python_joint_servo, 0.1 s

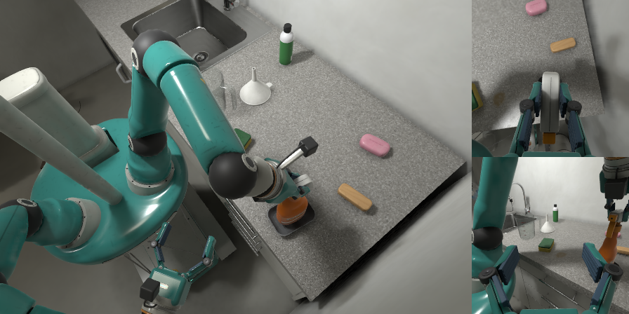R joints -21 50 82 67 91 58, 404 159 222, -59 81 0, 81 59 0, 90. L joints -5 11 92 -56 81 96, 466 400 228, 9 57 -82, 99 -16 0, 24. Torso joints 525. Camera 612 198 788, -44 22 -87, 59 80 -10
right.servo_j([-0.373, 0.869, 1.428, 1.173, 1.590, 1.008])
right.gripper.move(0.090)
left.servo_j([-0.081, 0.192, 1.605, -0.976, 1.416, 1.667])
left.gripper.move(0.024)
torso.move(0.525)

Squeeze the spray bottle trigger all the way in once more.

right.servo_j([-0.373, 0.868, 1.429, 1.173, 1.590, 1.006])
left.servo_j([-0.078, 0.194, 1.618, -0.976, 1.406, 1.677])
left.gripper.move(0.000)
